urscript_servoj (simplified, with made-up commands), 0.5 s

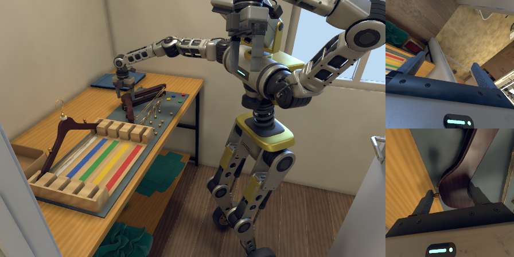R joints 84 58 -115 36 113 -71 -76, 463 -598 451, 0 1 -100, -77 64 0, 79. L joints 4 143 39 100 129 -110 21, 302 305 930, 19 35 -92, 12 92 37, 110. Torso joints 440. Base. Camera 648 823 1166, -32 -77 -56, -92 39 0
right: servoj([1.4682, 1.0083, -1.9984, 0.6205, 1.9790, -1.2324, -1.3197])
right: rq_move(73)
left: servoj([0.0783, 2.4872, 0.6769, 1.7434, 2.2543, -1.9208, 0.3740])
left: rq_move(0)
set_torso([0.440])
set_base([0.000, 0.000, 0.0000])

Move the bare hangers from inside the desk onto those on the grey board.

right: servoj([1.4140, 0.9610, -1.9794, 0.5423, 2.0007, -1.2295, -1.3486])
right: rq_move(97)
set_base([0.000, 0.000, 0.0001])
